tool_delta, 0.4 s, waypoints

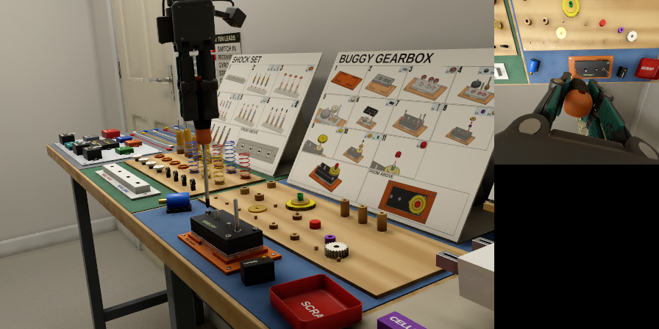R -78 86 743, 0 100 0, 22 0 -98, 30. Camera 291, -1 24 97, 100 6 0

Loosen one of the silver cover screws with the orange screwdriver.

R500499500500500596491
